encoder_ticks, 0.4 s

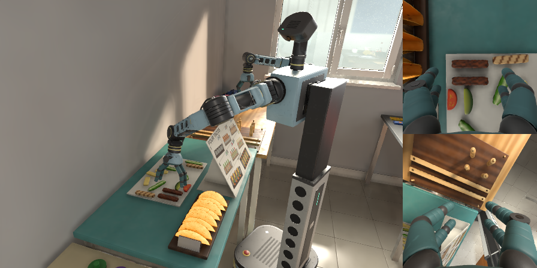R joints 91 52 -81 108 -87 99 8, 454 -199 1148, 0 0 -100, -67 -74 0, 53, tips 19 -35 131, 19 35 131, -19 35 131, -19 -35 131. L joints 59 92 -94 101 -114 69 42, 308 562 923, -14 31 -94, 92 40 0, 110, tips 19 63 131, 19 -63 131, -19 -63 131, -19 63 131. Torso joints 824. Base. Camera -494 1212 1629, 62 -66 -42, -72 -69 1
3081,2638,1126,3274,1064,3171,2142,53,19,-35,131,19,35,131,-19,35,131,-19,-35,131,2725,3097,983,3196,756,2831,2528,110,19,63,131,19,-63,131,-19,-63,131,-19,63,131,824,0,0,2048

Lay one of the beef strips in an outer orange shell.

3081,2639,1126,3275,1064,3171,2142,54,19,-35,131,19,35,131,-19,35,131,-19,-35,131,2671,3022,948,3107,744,2747,2565,109,19,63,131,19,-62,131,-19,-63,131,-19,62,131,824,0,0,2048
